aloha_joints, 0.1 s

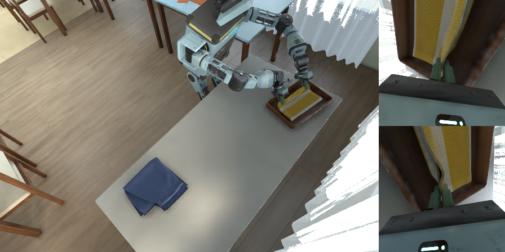R joints 98 3 -107 70 -124 70 6, 594 -11 54, 46 -13 -88, 84 -26 48, 7. L joints 92 32 -95 71 -114 48 -58, 663 200 54, 46 -14 -88, -84 25 -48, 7. Torso joints 471. Base. Camera 844 -1093 1404, -41 35 -84, 77 63 -11
[1.608, 0.551, -1.650, 1.235, -1.986, 0.836, -1.017, 0.06, 1.705, 0.055, -1.867, 1.215, -2.166, 1.221, 0.104, 0.07, 0.471, 0.000, 0.000, 0.000]

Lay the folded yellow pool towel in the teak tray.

[1.593, 0.542, -1.654, 1.217, -1.984, 0.830, -1.025, 0.04, 1.688, 0.053, -1.870, 1.205, -2.167, 1.209, 0.103, 0.06, 0.471, 0.000, 0.000, 0.000]
